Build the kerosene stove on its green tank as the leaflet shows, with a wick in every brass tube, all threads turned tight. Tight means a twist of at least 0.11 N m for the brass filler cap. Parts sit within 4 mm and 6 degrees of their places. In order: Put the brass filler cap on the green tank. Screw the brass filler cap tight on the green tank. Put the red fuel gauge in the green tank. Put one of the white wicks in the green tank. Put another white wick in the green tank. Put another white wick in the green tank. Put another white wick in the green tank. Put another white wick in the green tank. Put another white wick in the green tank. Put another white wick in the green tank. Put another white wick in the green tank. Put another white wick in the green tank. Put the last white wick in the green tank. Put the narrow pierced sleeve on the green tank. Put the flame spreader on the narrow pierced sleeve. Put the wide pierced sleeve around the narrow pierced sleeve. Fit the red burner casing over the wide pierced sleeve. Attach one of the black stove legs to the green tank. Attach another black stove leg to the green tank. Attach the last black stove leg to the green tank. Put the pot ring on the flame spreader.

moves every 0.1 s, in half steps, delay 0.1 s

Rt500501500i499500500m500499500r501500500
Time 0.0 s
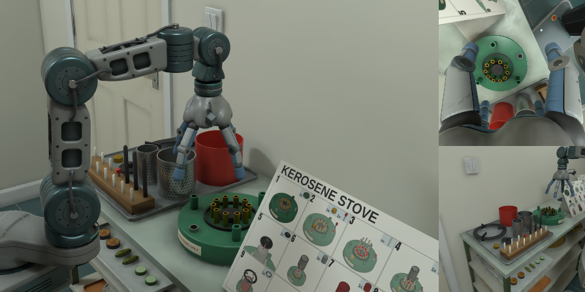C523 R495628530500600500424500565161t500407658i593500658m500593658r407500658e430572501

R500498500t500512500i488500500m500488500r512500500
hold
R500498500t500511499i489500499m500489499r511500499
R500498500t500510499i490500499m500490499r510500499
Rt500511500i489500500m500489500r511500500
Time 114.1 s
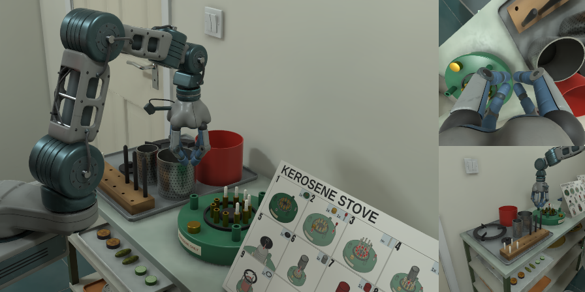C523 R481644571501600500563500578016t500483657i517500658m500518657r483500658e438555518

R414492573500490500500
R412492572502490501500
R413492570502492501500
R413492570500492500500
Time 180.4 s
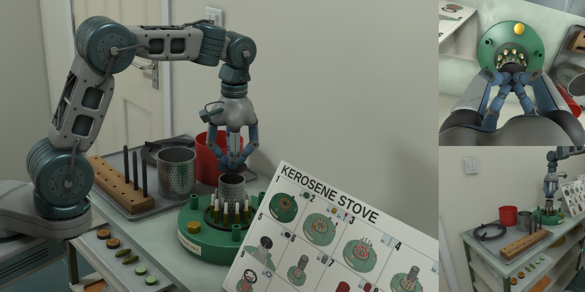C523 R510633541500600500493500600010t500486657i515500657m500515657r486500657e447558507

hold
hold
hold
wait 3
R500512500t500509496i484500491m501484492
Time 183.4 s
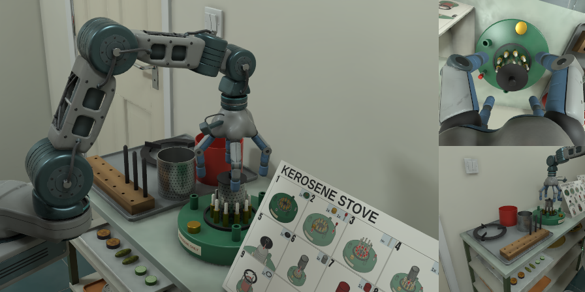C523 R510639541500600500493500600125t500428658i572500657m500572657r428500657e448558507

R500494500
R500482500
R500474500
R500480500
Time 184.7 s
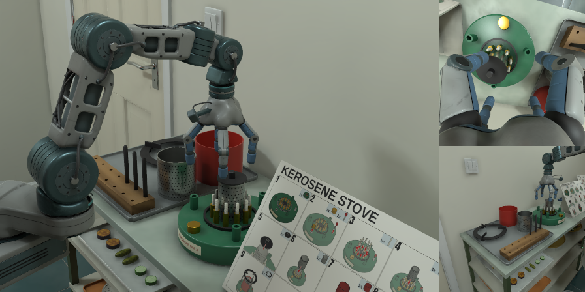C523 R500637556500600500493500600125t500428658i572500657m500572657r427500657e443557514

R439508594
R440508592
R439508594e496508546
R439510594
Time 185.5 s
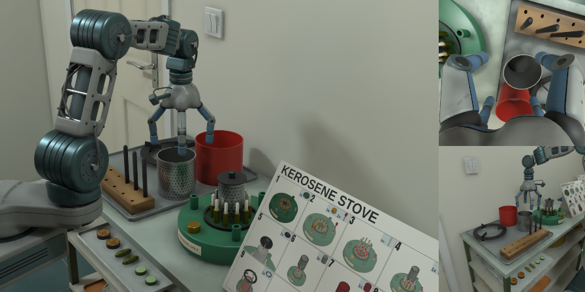C523 R475642594500600500493500600125t500428658i572500657m500572657r427500657e440559534

R491526511
hold
hold
hold
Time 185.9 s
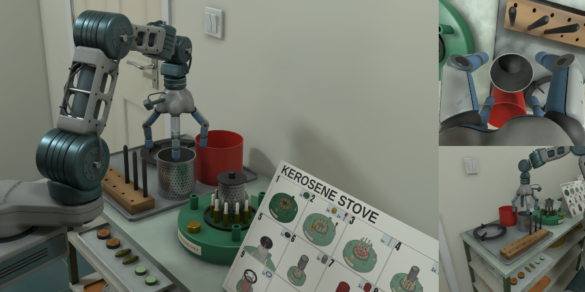C523 R473646597500600500493500600125t500428658i572500657m500572657r427500657e440559536

hold
hold
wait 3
R502524501
R502546501
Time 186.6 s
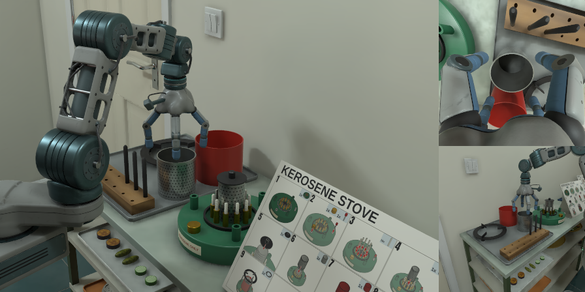C523 R473646597500600500493500600125t500428658i572500657m500572657r427500657e440559535

R501552498
R499544497
R498526499
hold
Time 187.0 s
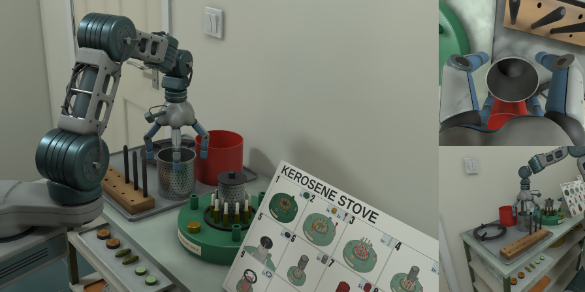C523 R473656596500600500493500600125t500428658i572500657m500572657r427500657e442561538

R500500500
hold
Rt500504500i495500500m500495500r506500500
hold
Rt500504500i495500500m500495500
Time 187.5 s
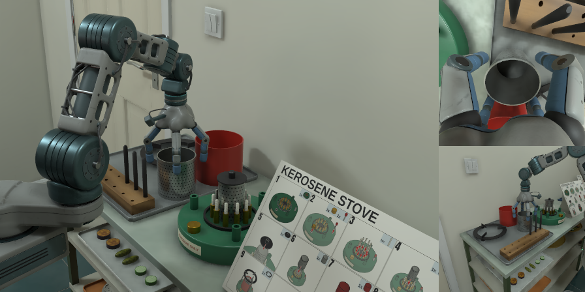C523 R473657596500600500493500600122t500430658i570500657m500570657r430500657e442562538

Rt500504500i495500500m500495500r506500500
Rt500505500i495500500m500495500r505500500
Ri495500500m500495500r505500500
Rt500505500i495500500m500495500r505500500
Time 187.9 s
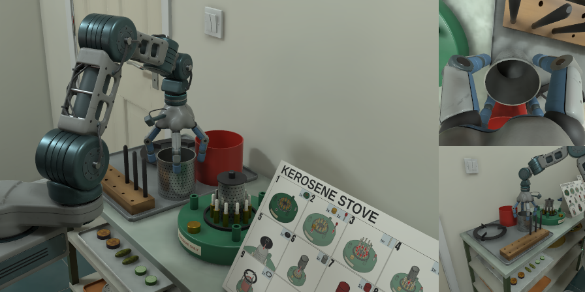C523 R473657596500600500493500600112t500434658i565500657m500565657r435500657e442562538

Rt500505500i495500500m500495500r505500500
Rt500505500i495500500m500495500r505500500
Rt500501500i498500500m500498500r502500500
Rt500505500i491500500m500491500r509500500
Rt500510499i483500499m500483499r517500499
Rt500513499i478500498m500478498r521500498
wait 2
R500476500
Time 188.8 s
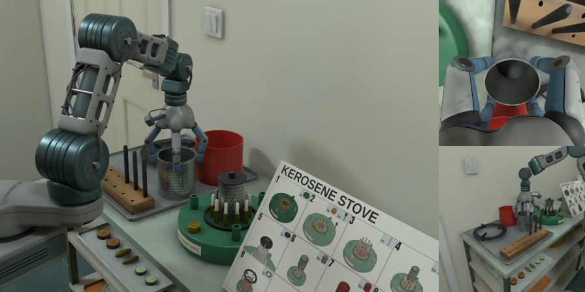C523 R473657596500600500493500600102t500440657i561500658m500560658r440500658e442562538

R501448498
R507422490
R513410480
R521408468
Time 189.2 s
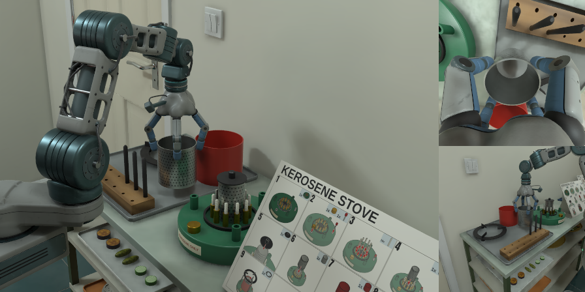C523 R474645595500600500493500600102t500440657i561500658m500560658r440500658e441559535

R529414457
R538426441
R544436433
R547446428e507498459
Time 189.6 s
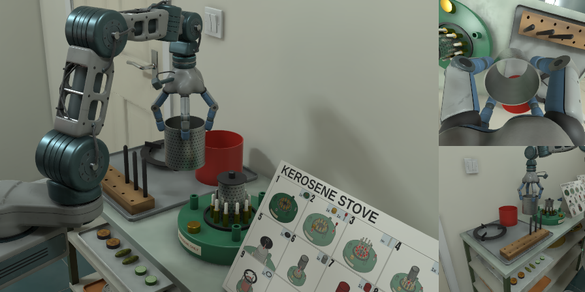C523 R482626583500600500493500600102t500440657i561500658m500560658r440500658e439556525

R551450426
R552454421
R550454423
R549454425
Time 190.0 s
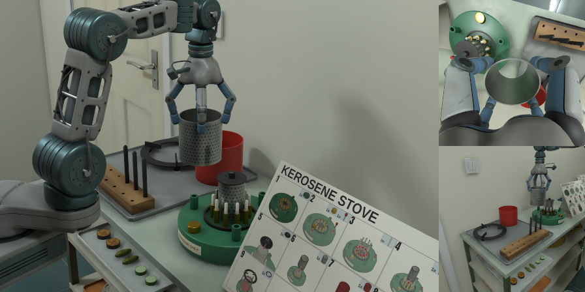C523 R492617568500600500493500600102t500440657i561500658m500560658r440500658e440555518

R550454423e520506473
R552456421
R550462423
R548490431
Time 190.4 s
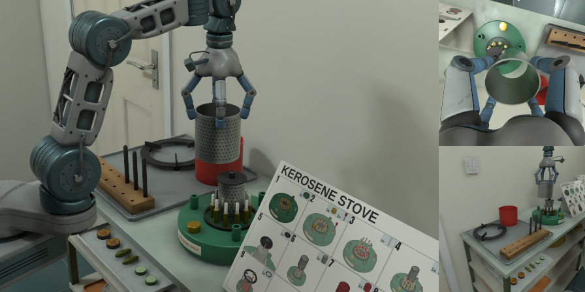C523 R502607552500600500493500600102t500440657i561500658m500560658r440500658e443556512

R542524439
R527544458
R512548482e514516471
R501530498e516516475
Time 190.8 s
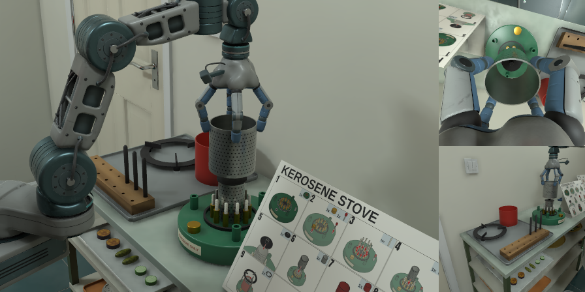C523 R510612541500600500493500600102t500440657i561500658m500560658r440500658e447557508

R499510497e508506488
Re497498498
hold
hold
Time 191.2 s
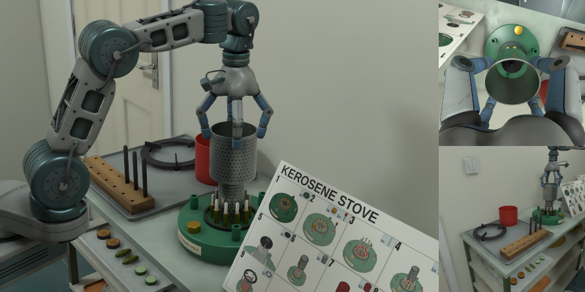C523 R510615541500600500493500600102t500440657i561500658m500560658r440500658e448559505

hold
hold
hold
hold
R500522500e513522484
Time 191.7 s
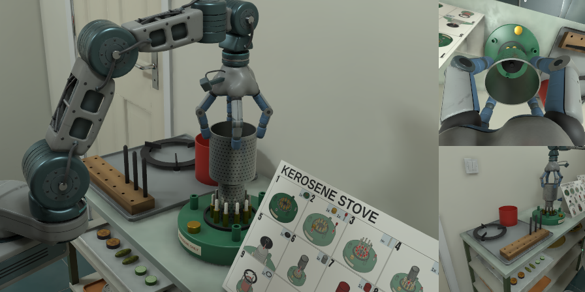C523 R510615541500600500493500600102t500440657i561500658m500560658r440500658e448559505

R500548500
R499570497
R497578501
R498570503
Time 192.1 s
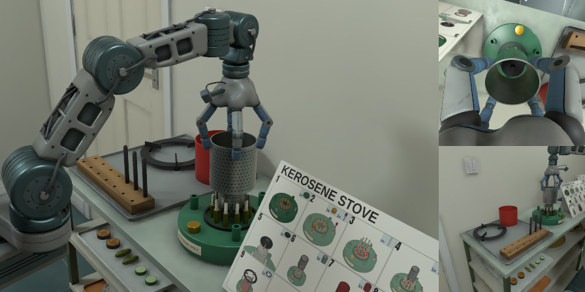C523 R510626541500600500493500600102t500440657i561500658m500560658r440500658e451572501

R500554500
R500546500
R497542501
R498542499
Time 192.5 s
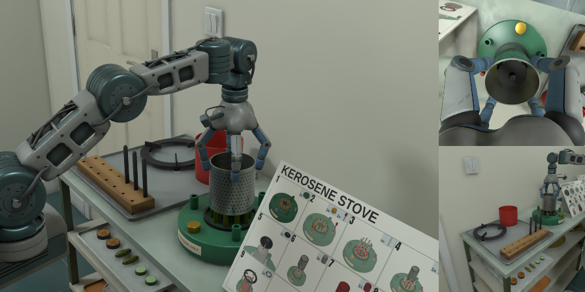C523 R510636541500600500493500600102t500440657i561500658m500560658r440500658e452581501

R500540500
R500526500
hold
hold
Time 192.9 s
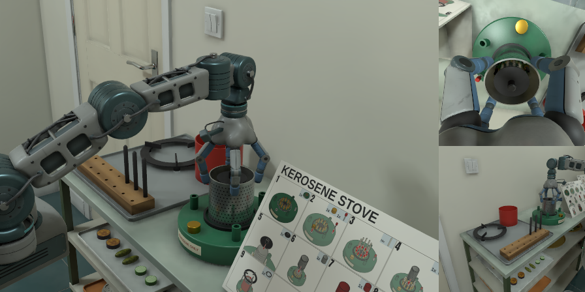C523 R510644541500600500493500600102t500440657i561500658m500560658r440500658e452588500

hold
Rt500509499i484500498m500485498r515500498
Rt500503500i495500500m500495500r505500500
Rt500499500i501500500m500501500r499500500
Rt500497500i503500500m500503500r497500500
Rt500495500i505500500m500505500r495500500
Rt500490500i510500500m500510500r489500500
Rt500492500i507500500m500508500r491500500
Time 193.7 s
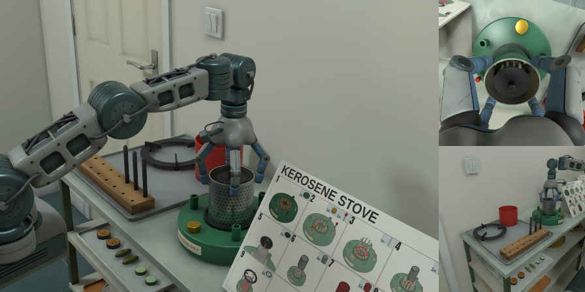C523 R510644541500600500493500600108t500437657i564500657m500563658r437500658e452588500

Rm500505500r495500500
Rt500499500m500501500
hold
hold
R500478500t500488500i512500500m500512500r488500500
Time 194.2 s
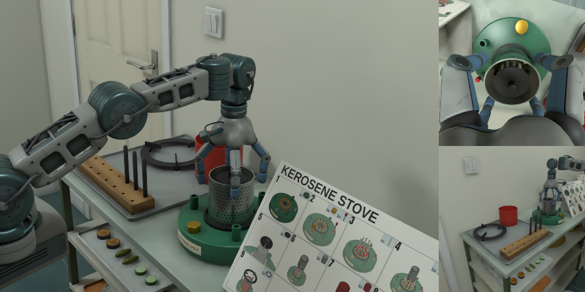C523 R510644541500600500493500600123t500429658i570500658m500571658r430500658e452588500

R501452503t500483500i519500500m500519500r481500500
R499432516t500485500i518500500m500518500r482500500
R498430537t500490499
R494454568t500496500
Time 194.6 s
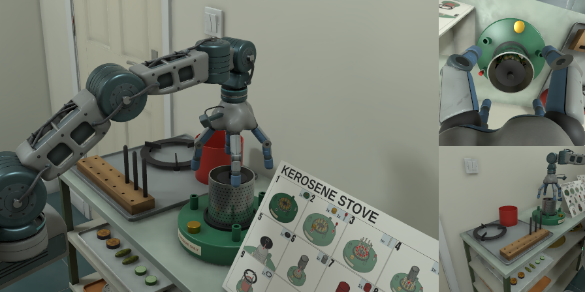C523 R510632544500600500493500600159t500412657i589500658m500589658r411500658e452575502

R492486593
R492506603
R491514604
R490516603
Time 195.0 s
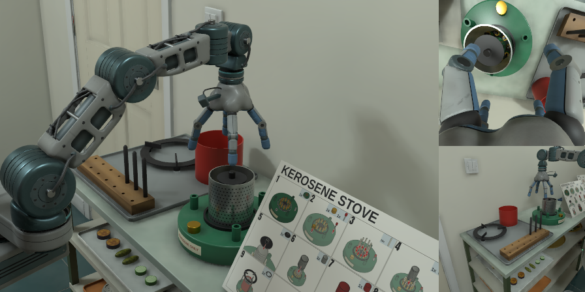C523 R508631565500600500493500600161t500410658i590500658m500590658r410500658e456575516

R490514603500500500500
R491514602
R492514603
R491514604
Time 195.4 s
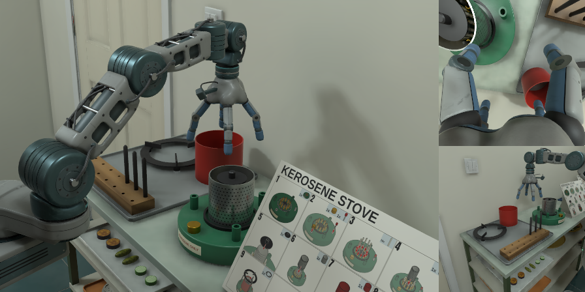C523 R506634584499600500493500600161t500410658i590500658m500590658r410500658e458577529

R491514604
R490514603
R491514602
R490516599
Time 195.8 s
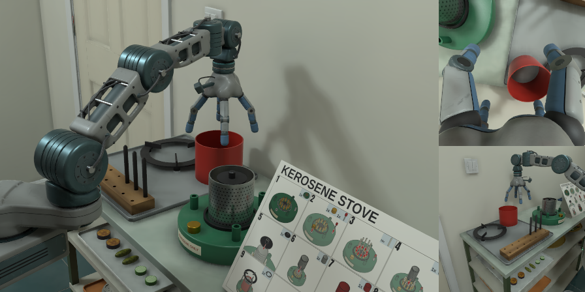C523 R504638609500600499494501600161t500410658i590500658m500590658r410500658e460582552

R491518590
R494528563
R498534532
R501524510
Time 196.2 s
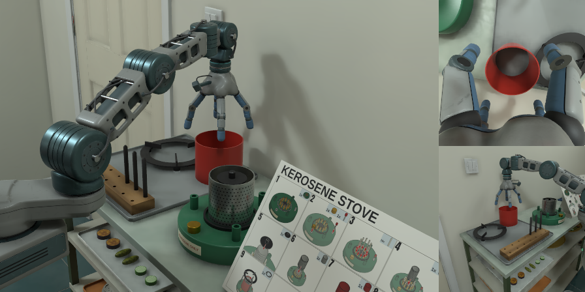C523 R502644623500600499493501600161t500410658i590500658m500590658r410500658e460588565

Re509502497
hold
hold
hold
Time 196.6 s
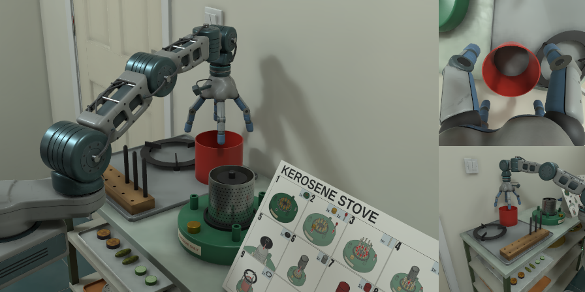C523 R502645623500600500493500600161t500410658i590500658m500590658r410500658e461589565

hold
hold
hold
R501524498e512524493
R501546498
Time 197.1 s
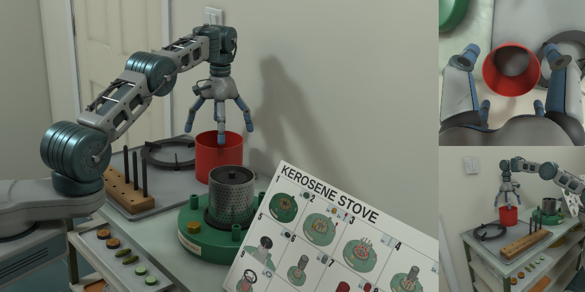C523 R502645623500600500493500600161t500410658i590500658m500590658r410500658e461588565

R504554498
R500546500
R497528501
hold
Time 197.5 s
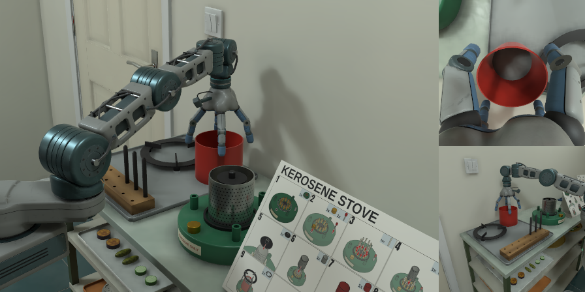C523 R503654623500600500493500600161t500410658i590500658m500590658r410500658e464598563

hold
R500500500
Rt500505500i495500500m500496500r504500500
hold
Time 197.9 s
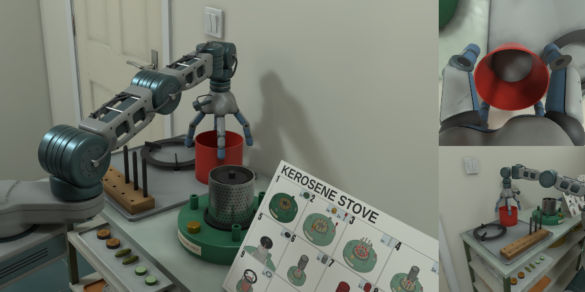C523 R502656623500600500493500600161t500410658i590500658m500590658r410500658e464599563

Rm500496500r504500500
Rt500504500i496500500m500496500r504500500
Rt500504500i496500500m500496500r504500500
Rt500504500i496500500r504500500
Rt500504500i496500500m500497500r504500500
Rt500504500i496500500m500497500r503500500
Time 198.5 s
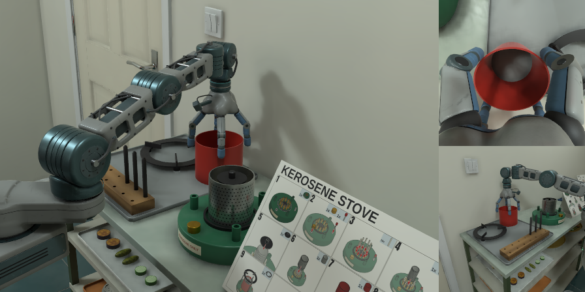C523 R502656623500600500493500600145t500419658i582500658m500583658r418500658e464599563

Rt500504500i496500500m500497500r503500500
Rt500498500i501500500m500497500r499500500
Rt500502501i496500501m500497501r504500501
Rt500508501i488500502m500489502r512500502
Rt500514501i479500502m500481502r520500502
Rt500514501i479500502m500479502r521500502
Ri479500502
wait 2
R500472500
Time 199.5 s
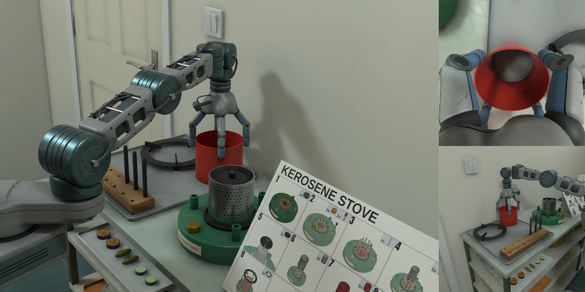C523 R503656623500600500493500600138t500422658i578500658m500579658r421500658e464599563

R499444497
R500418488
R503404478
R504402464
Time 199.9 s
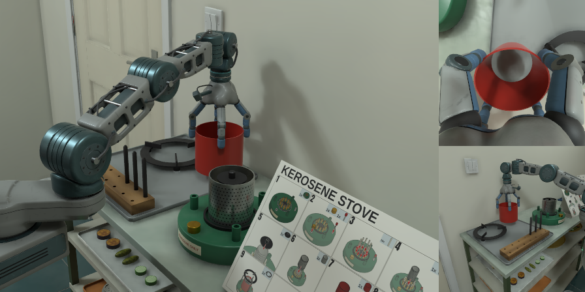C523 R503646622500600500493500600138t500422658i578500658m500579658r421500658e462589563

R501408451
R505418434
R508430419
R509444410
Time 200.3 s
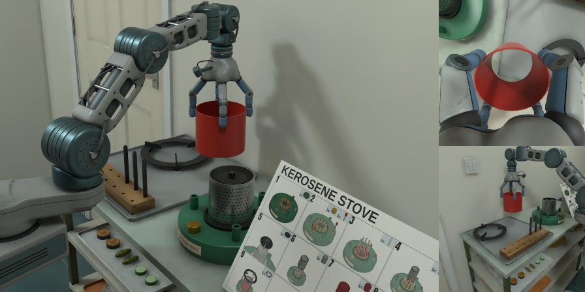C523 R504625609500600500493500600138t500422658i578500658m500579658r421500658e455569555

R509454406
R510462401
R509468398
R508468397e491478427
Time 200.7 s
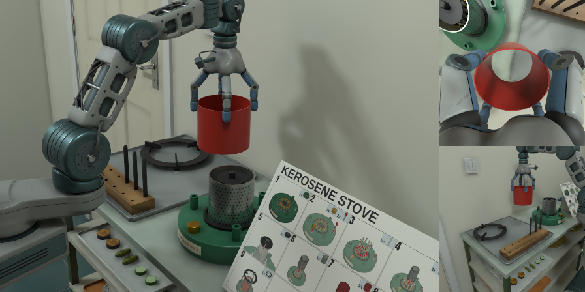C523 R505617592500600500493500600138t500422658i578500658m500579658r421500658e452563544

R508468400
R509468398
R508470400
R508470400
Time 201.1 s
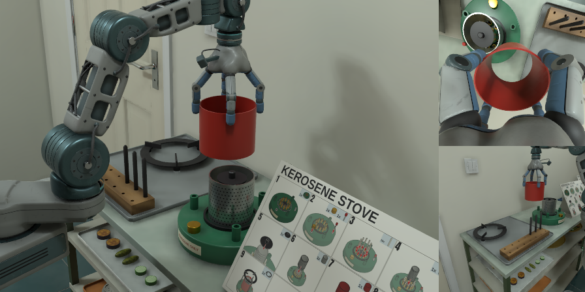C523 R507610570500600500493500600138t500422658i578500658m500579658r421500658e449558529

R508472400
R508486405
R507504413i480501502r520501502
R504526443i480501502r520501502
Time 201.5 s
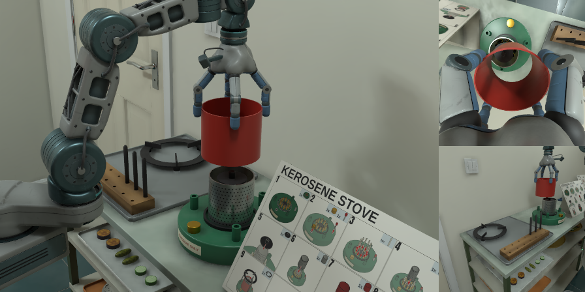C523 R509605549500600500493500600138t500422658i578500658m500579658r421500658e446556517

R503538473i480501502r520501502e500500471
R501528496i480501502r520501502e504502479
Ri480501502r520501502e504502491
Ri480502502r520502502
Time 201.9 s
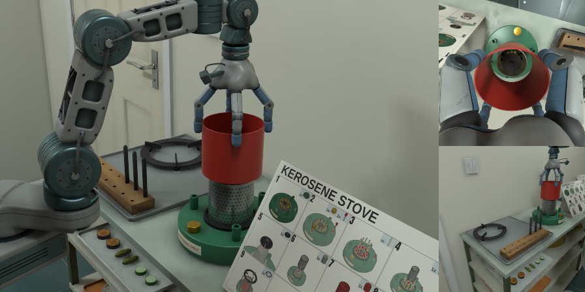C523 R510612540500600500493500600138t500422658i578500658m500579658r421500658e445555510

Ri480502502r520502502
Ri480502502r520502502
Ri480502502r520502502
Ri480502502r520502502
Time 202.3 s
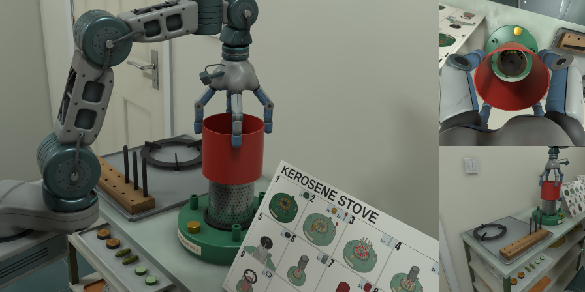C523 R510612541500600500493500600138t500422658i578500658m500579658r421500658e445555510

Ri480502502r520502502
Ri480502502r520502502
Ri480502502r520502502
Ri480502502r520502502
R500502500i480502502r520502502
R500520500i480502502r520502502
R500542500i480502502r520502502
R498560499i480502502r520502502
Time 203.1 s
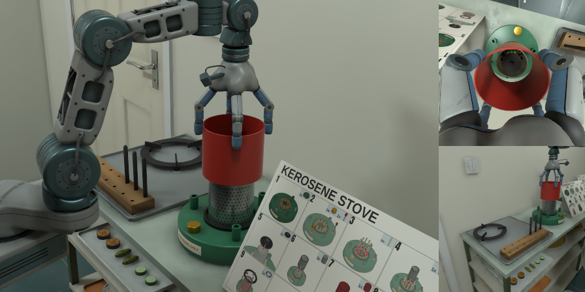C523 R510614541500600500493500600138t500422658i578500658m500579658r421500658e445555510

R498572499i480502502r520502502
R498576499i480502502r520502502
R500576500t500513502i480502502r520502502
R500566500i480502502m500481502r520502502
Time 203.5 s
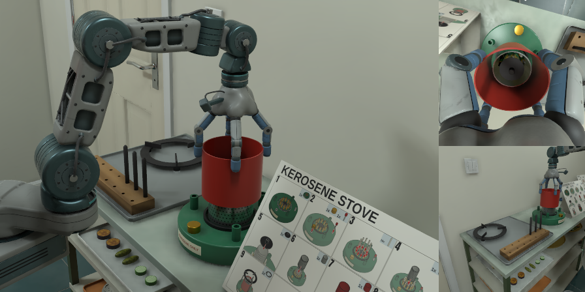C523 R510631541500600500493500600138t500422658i578500658m500579658r421500658e446556510

R498552499i480502502r520502502
R498540499i480503502r520503502
R500530500i480503502r520503502
R500516500i480503502r520503502
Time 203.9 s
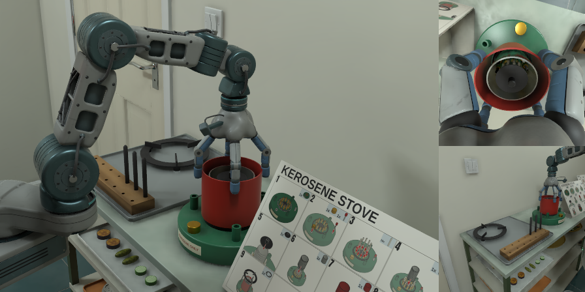C523 R510641541500600500493500600138t500422658i578500658m500579658r421500658e447557510

Ri480503502r520503502
Ri480503502r520503502
Ri480503502r520503502
R500500500t500510501i485502502m500485502r515502502
Rt500503501i495501501m500495501r505501501
Rt500499500i501500500m500501500r499500500
Rt500497500i503500500m500503500r497500500
Rt500495500i505500500m500505500r495500500
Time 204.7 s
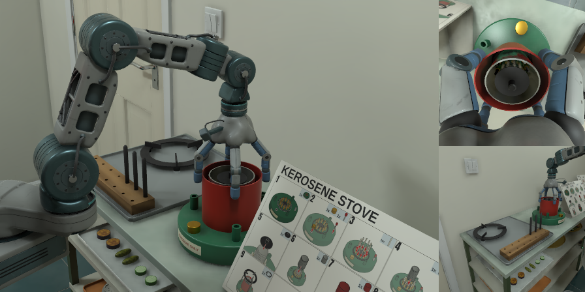C523 R510643541500600500493500600141t500421658i580500658m500580658r420500658e448557510

Rt500491500i508500500m500508500r492500500
Rt500493500i506500500m500505500r495500500
Rt500497500
R500498500
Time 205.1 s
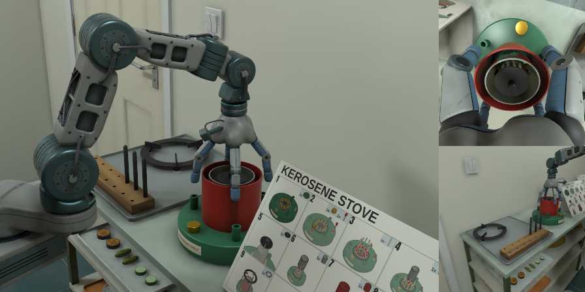C523 R510643541500600500493500600157t500412658i587500658m500587658r413500658e448557510

R500486500
R500474500
R500470500
R499472502
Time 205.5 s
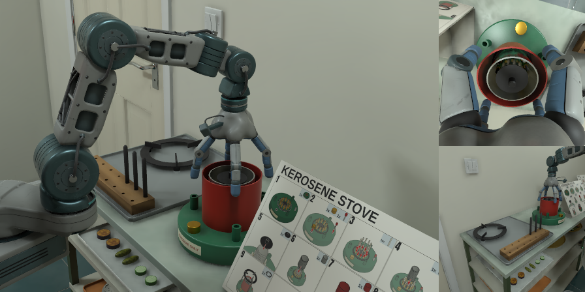C523 R510639540500600500493500600156t500413658i588500658m500587658r413500658e447556510

R500484500
R500494500
hold
hold
R486482507t500505500i495500500m500495500r505500500
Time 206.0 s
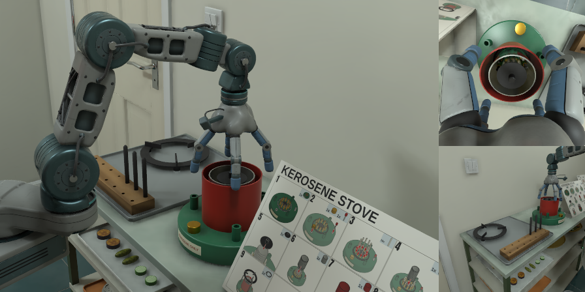C523 R510637541500600500493500600156t500413658i588500658m500587658r413500658e446556510

R470468516t500511500i489500500m500489500r511500500
R444474535t500511499m500490499
R422494549t500511499i490500499m500490499r510500499
R408504557t500511499i490500499m500490499r510500499
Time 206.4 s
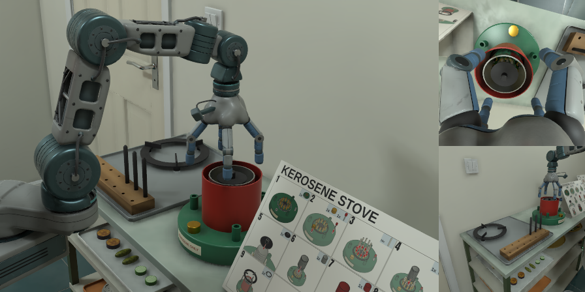C523 R503632544500600500494500600137t500422658i579500658m500579658r422500658e441554510

R405504557t500513501i489500500m500488500r510500500
R405504557t500513500i488500500m500488500r511500500
R407504558t500513500i488500500m500488500r512500500
R407504558t500512500i488500500m500488500r511500500
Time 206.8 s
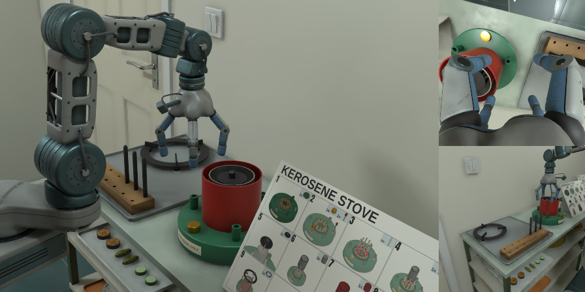C523 R483633556501600500494500600111t500437658i567500658m500566657r433500658e431552509

R408504557t500512500i488500500m500488500r512500500
R412504554t500512500i488500500m500488500r512500500
R419504550t500512500i488500500m500488500r512500500
R436504539t500512500i488500500m500488500r512500500
